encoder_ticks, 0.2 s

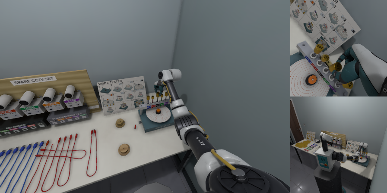R joints 46 28 71 34 -83 -19, 613 -433 243, 1 -1 -100, 98 18 0, 12, tips 15 28 124, 15 64 125, 7 44 63, -10 42 56, -22 41 51. Torso joints 420. Base. Camera 72 -44 736, 70 -35 -62, -45 -89 0
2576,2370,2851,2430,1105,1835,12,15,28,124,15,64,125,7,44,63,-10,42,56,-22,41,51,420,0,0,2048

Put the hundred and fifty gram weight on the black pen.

2571,2364,2844,2426,1116,1832,0,16,38,121,17,54,122,7,44,63,-10,42,56,-21,40,52,421,0,0,2048
